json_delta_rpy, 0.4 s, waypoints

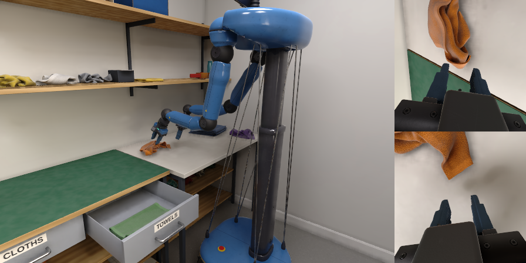R 600 -17 886, 24 23 -94, 54 -84 -7, 38. L 593 215 919, 53 0 -85, -85 0 -53, 39. Base. Camera -585 1248 1383, 60 -76 -25, -78 -62 1

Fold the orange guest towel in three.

{"right": {"position": {"x": 29.6, "y": 21.0, "z": -4.4}, "rotation": {"roll": -3.1, "pitch": -2.7, "yaw": 20.9}}, "left": {"position": {"x": 27.9, "y": 13.7, "z": 1.8}, "rotation": {"roll": -0.1, "pitch": -4.1, "yaw": 0.3}}, "base": {"forward": -0.2, "left": 0.1, "turn_left": 0.0}}
